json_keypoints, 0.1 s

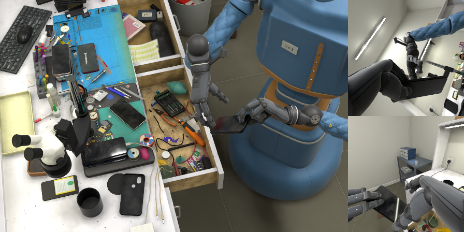R 569 -127 283, 0 64 -77, 100 0 0, 88, tips 16 -6 124, 28 99 125, 6 99 125, -13 40 66. L 552 -39 278, 76 -55 -34, 7 59 -80, 3, tips 17 -36 123, 24 -55 125, 6 -56 124, -14 -43 56. Camera 1419 277 1709, -45 -30 -84, -52 85 -3
{"right": {"points": [568.7, -202.9, 375.7, 514.8, -126.5, 283.1, 622.7, -126.9, 282.8], "thumb": [16.4, -5.7, 124.0], "index": [28.3, 98.6, 125.3], "middle": [5.6, 98.9, 124.7], "ring": [-13.1, 40.3, 66.5]}, "left": {"points": [460.3, 27.1, 318.8, 552.6, -32.0, 268.8, 551.0, -45.8, 287.3], "thumb": [17.1, -35.7, 123.0], "index": [24.2, -55.0, 125.2], "middle": [5.6, -55.7, 124.2], "ring": [-13.6, -43.1, 56.2]}}

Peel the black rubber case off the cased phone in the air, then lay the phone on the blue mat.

{"right": {"points": [569.1, -200.7, 372.6, 514.9, -123.9, 280.5, 622.7, -123.9, 280.2], "thumb": [16.3, -5.7, 124.1], "index": [28.4, 98.5, 125.3], "middle": [5.6, 98.7, 124.7], "ring": [-13.2, 40.2, 66.6]}, "left": {"points": [460.1, 27.2, 319.1, 552.4, -33.0, 270.5, 551.0, -44.9, 286.5], "thumb": [23.0, -65.8, 109.0], "index": [22.2, -34.1, 115.2], "middle": [5.6, -41.1, 115.6], "ring": [-13.5, -43.2, 56.3]}}
